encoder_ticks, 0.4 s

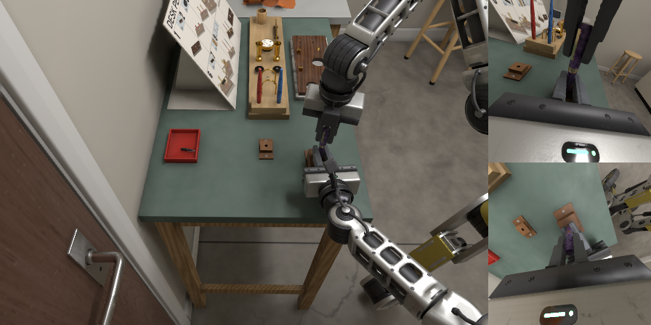R joints 4 132 -12 124 -55 64 -32, 308 -374 963, 0 0 -100, -78 63 0, 15. L joints 72 -22 -99 55 -13 29 -95, 307 -375 907, -32 -93 -17, -95 33 0, 13. Torso joints 338. Base. Camera 660 29 1553, -22 -55 -80, -92 38 -1
2094,3555,1909,3458,1421,2772,1686,15,2864,1795,919,2669,1901,2381,965,13,338,0,0,2048

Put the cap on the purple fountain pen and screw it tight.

2089,3557,1908,3458,1422,2764,2212,0,2866,1796,920,2670,1900,2380,964,1,338,0,0,2048
